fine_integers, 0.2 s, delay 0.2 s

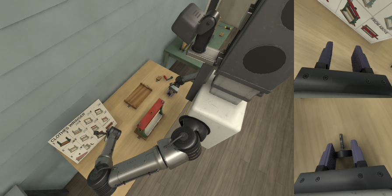R 283 -370 23, 21 76 -62, 96 -27 -1, 36. L 485 300 161, 42 6 -91, 30 -95 8, 44. Base. Camera 120 449 1203, 24 -48 -85, -86 -51 4
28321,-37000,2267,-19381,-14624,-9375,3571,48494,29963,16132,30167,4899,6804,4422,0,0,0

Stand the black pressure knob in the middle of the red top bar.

28300,-36943,2613,-19374,-14645,-9358,44,48486,30012,16146,30172,4903,6804,4422,8,-2,2
